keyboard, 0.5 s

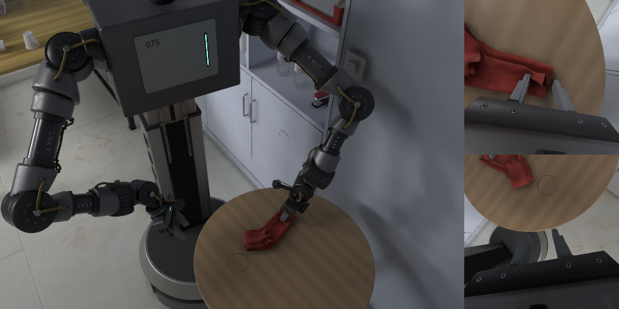R -190 1076 747, 48 88 -3, -5 0 -100, 41. L 164 1180 880, -19 97 16, 63 0 77, 45. Base. Camera 1818, -2 70 71, 100 3 0

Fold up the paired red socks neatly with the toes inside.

L> a6 f3 s6 x27
